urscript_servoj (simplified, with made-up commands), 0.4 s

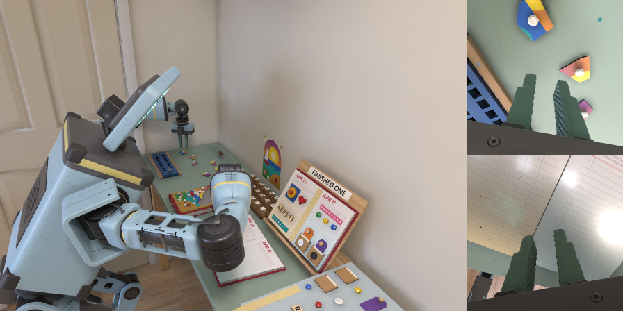R joints 137 55 -97 123 -81 89 -144, 438 -236 82, 1 0 -100, 51 -86 0, 21. L joints 139 70 -103 81 -85 92 -118, 523 529 73, 0 0 -100, 79 -62 0, 21. Torso joints 307. Base. Camera 63 -1037 769, 39 82 -42, 90 -43 1
right: servoj([2.3934, 0.9626, -1.6896, 2.1413, -1.4191, 1.5584, -2.5105])
right: rq_move(207)
left: servoj([2.4182, 1.2290, -1.8048, 1.4205, -1.4815, 1.6001, -2.0540])
left: rq_move(207)
set_torso([0.307])
set_base([0.000, 0.000, 0.0000])

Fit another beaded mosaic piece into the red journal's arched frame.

left: servoj([2.3568, 1.1964, -1.7936, 1.1923, -1.4965, 1.5634, -2.2902])
